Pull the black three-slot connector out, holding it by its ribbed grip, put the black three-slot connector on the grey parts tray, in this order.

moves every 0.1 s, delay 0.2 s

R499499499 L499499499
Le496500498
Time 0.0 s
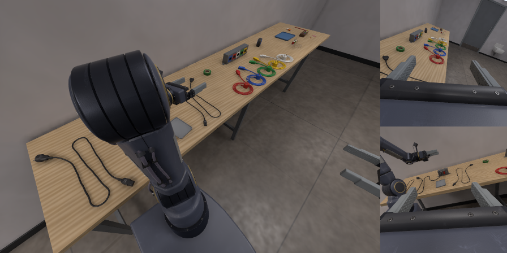C551 R604592290428507569569519569110e598549202 L504590376570507571570476433110e479531282

Le489501496
Le485502495
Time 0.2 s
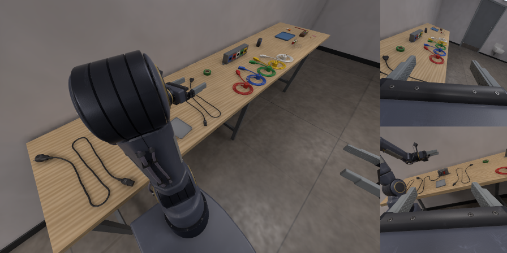C551 R604592290428507569569520569110e598548202 L504590376570507571570476433110e478531281

Le484503494
Le483503494
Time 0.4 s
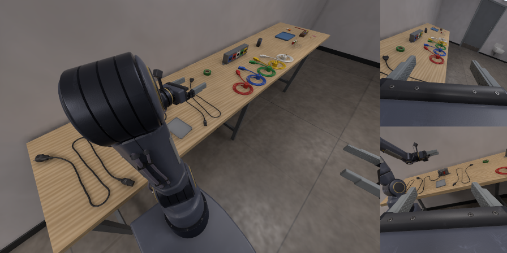C551 R604592290428507569569520569110e598548202 L504590376570507571570476433110e477531281

Le483503494
Le483504494
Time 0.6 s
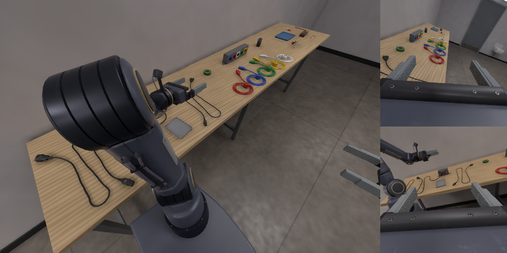C551 R604592290428507569569520569110e598548202 L504590376570507571570476433110e474532280

Le482505494
Le481506494
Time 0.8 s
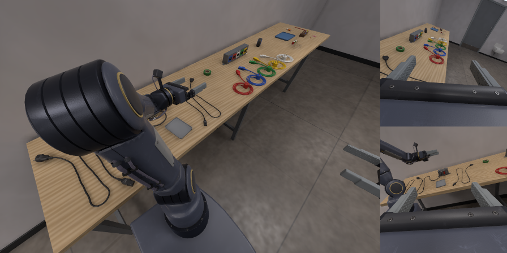C551 R604592290428507569569520569110e598549202 L504590376570507571570476433110e468533278

Le480506494
Le479507494
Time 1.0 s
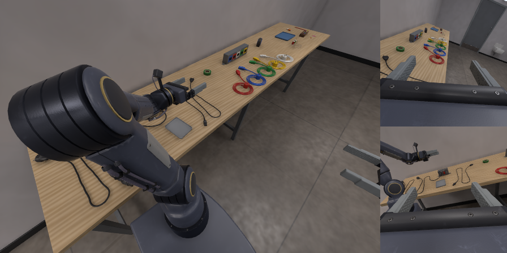C551 R604592290428507569569520569110e598549202 L504590377570507571570476433110e464534277

Le478508494
Le476510494
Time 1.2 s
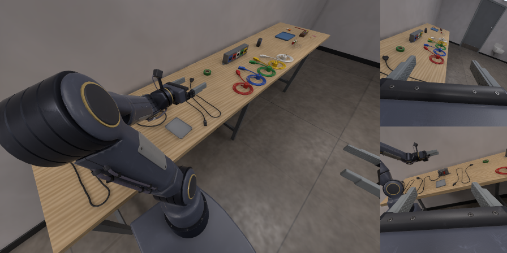C551 R604592290428507569569520569110e598549202 L504590377570507571570476433110e460535275

Le474512494
Le473513494
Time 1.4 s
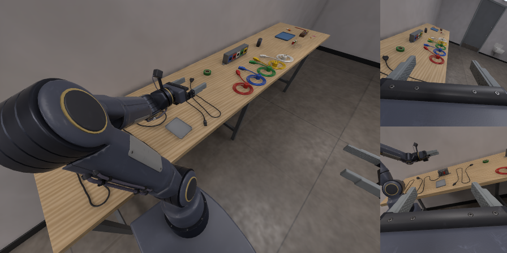C551 R604592290428507569569520569110e598549202 L504590377570507571570476433110e455537274

Le472515495
Le470518496
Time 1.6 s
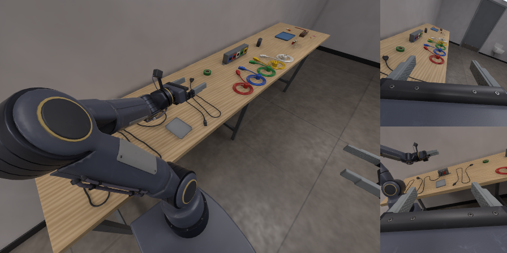C551 R604592290428507569569520569110e598549202 L504590376570507571570476433110e449540273

Le469520496
Le469522497
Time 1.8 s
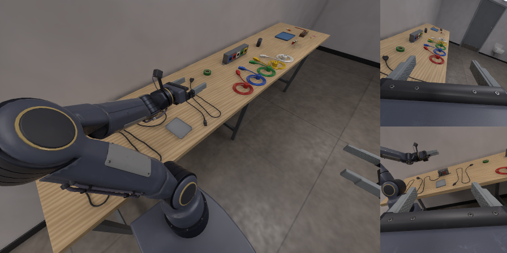C551 R604592290428507569569520569110e598549202 L504590377570507571570476433110e446542273

Le467526499
Le468528500
